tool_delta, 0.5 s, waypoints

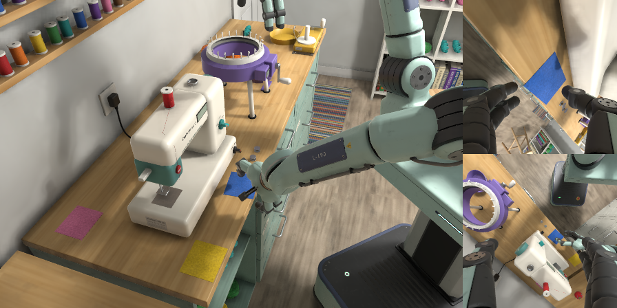R 52 345 964, 0 100 0, 42 0 -91, 152, tips 0 -92 177, 15 90 178, -15 90 178. L 31 785 758, -22 77 59, -57 -60 56, 82, tips 0 53 176, 15 -51 178, -15 -51 178. Camera 807, -3 65 76, 100 4 0

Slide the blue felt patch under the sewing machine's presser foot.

R500500500 L506483520500500500501t500500500i500500500m500499500
